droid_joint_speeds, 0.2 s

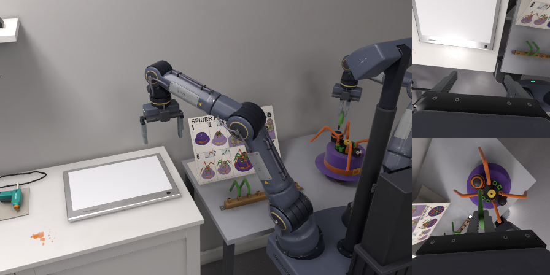R joints 28 14 37 80 -27 92 58, 441 -297 312, -1 2 -100, -76 -65 -1, 11. L joints 14 15 -22 47 -11 107 -39, 380 520 403, 0 0 -100, 0 -100 0, 110. Torso joints 464. Base. Camera -728 816 1048, 80 -33 -50, -38 -93 0

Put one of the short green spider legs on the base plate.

[0.36, 0.01, -0.42, -0.23, 0.02, -0.13, 0.22, 1.00, 0.00, 0.00, 0.00, 0.00, 0.00, 0.00, 0.00, 0.00, 0.000, 0.000, 0.000, 0.00]
